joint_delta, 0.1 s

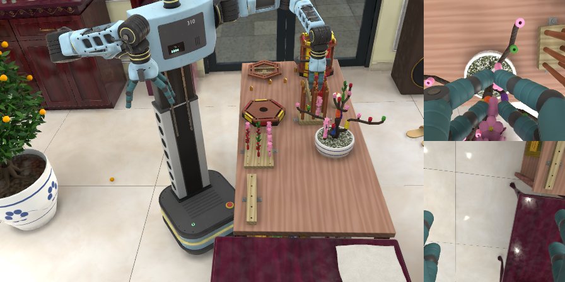R joints 131 56 -108 95 114 -104 -23, 455 -287 570, 0 0 -100, 47 88 0, 112, tips 19 -66 131, 19 66 131, -19 66 131, -19 -66 131. L joints 100 82 -110 104 89 -80 -20, 426 421 323, 0 -1 -100, -75 66 -1, 0, tips 19 6 130, 19 -7 130, -19 -13 131, -19 10 132. Torso joints 868. Base. Camera 1416 -566 1197, -69 34 -64, 51 86 -9

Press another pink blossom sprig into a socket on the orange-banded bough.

R500499501499500499500500r500500500 L513489487378519499336500t500498499i500503498m500506498r500493498 B500500500
